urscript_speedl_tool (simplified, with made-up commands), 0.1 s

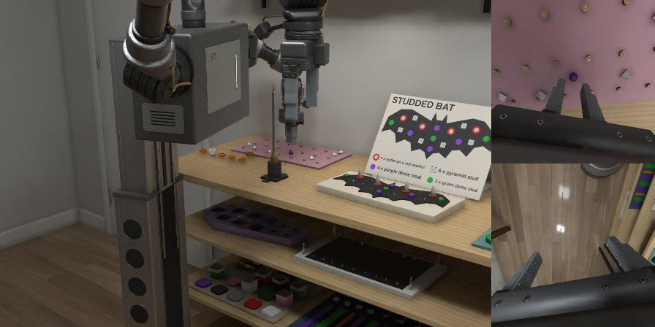R 97 228 1095, 0 100 0, 38 0 92, 110. L 163 615 2302, 0 100 0, 47 0 -88, 27. Base. Camera 679, -1 29 96, 100 2 0

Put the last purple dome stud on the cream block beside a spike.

right: speedl(in_tool([0.000, 0.000, 0.000, 0.00, 0.00, 0.00]), a=5)
right: rq_move(0)
left: speedl(in_tool([-0.001, 0.009, 0.042, 0.00, 0.00, 0.00]), a=5)
left: rq_move(193)
set_base([0.000, 0.000, 0.00])
